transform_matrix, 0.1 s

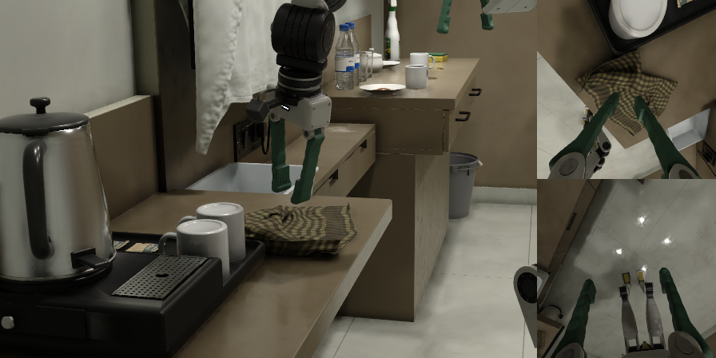R 512 23 1011, 0 0 -100, 0 -100 0, 124. L -24 814 841, 25 -4 -97, 95 20 24, 29. Camera -1189 1466 1182, 86 -45 -24, -47 -88 -3
right matrix: 1.000 0.001 0.002 0.512 0.001 -1.000 -0.001 0.023 0.002 0.001 -1.000 1.011; gripper: 0.124
left matrix: -0.190 0.950 0.250 -0.024 0.978 0.205 -0.036 0.814 -0.085 0.237 -0.968 0.841; gripper: 0.029

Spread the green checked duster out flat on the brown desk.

right matrix: 1.000 0.001 0.001 0.512 0.001 -1.000 0.000 0.023 0.001 0.000 -1.000 1.010
left matrix: -0.131 0.976 0.174 0.022 0.990 0.138 -0.029 0.817 -0.052 0.168 -0.984 0.834; gripper: 0.034
